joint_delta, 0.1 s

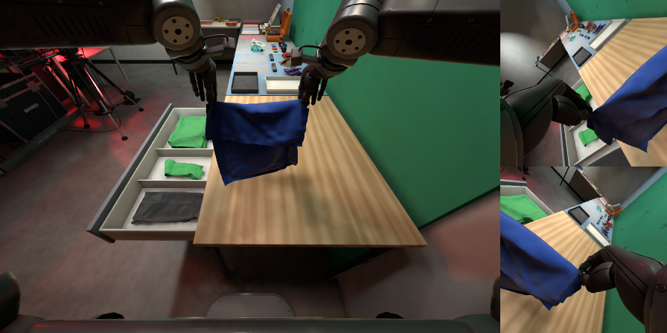R joints 136 39 -117 105 89 -67 64, 544 -141 462, 3 -1 -100, 100 0 3, 0, tips 14 45 99, 19 52 106, 5 39 102, -11 41 102, -23 42 92. L joints 136 32 -116 101 92 -67 68, 545 96 474, 3 0 -100, -100 0 -3, 0, tips 12 -37 104, 19 -44 106, 4 -38 104, -11 -38 103, -23 -40 92. Torso joints 634. Base. Head 0 48. Camera 132 0 672, 67 0 -74, 0 -100 0

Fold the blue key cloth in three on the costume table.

R477481484465466541503500t504523484i497474488m500497498r500500500l500500500 L480483498453476520483500t506464475i496525486m500510494r500500500l500499500 B500500500
